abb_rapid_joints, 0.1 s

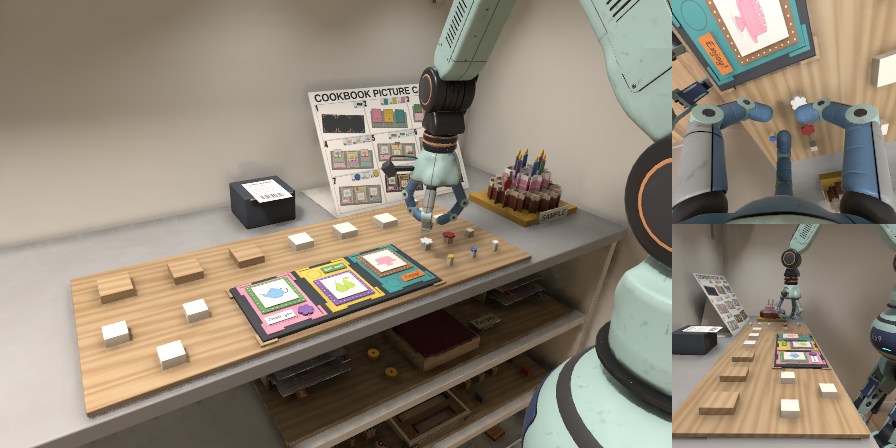R joints 27 29 112 7 32 32, 388 -212 79, 0 0 -100, 42 -91 0, 29, tips 0 -22 133, 19 11 132, -20 11 132. Torso joints 280. Base. Camera -33 477 460, 63 -64 -44, -71 -71 2
MoveAbsJ [27.5,29.5,112.2,6.8,32.0,31.8], vmax, fine, tool0;
g_MoveTo 28.8;
Set_thumb [0.0,-22.4,132.7];
Set_index [18.9,11.1,132.3];
Set_middle [-19.9,11.5,132.2];
Set_torso [280.0];
Set_base [0.0,0.0,0.0];

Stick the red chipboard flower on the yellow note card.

MoveAbsJ [32.7,32.1,108.0,7.0,33.6,34.6], vmax, fine, tool0;
Set_thumb [0.0,-22.3,132.7];
Set_index [19.1,11.3,132.4];
Set_middle [-19.9,11.6,132.1];
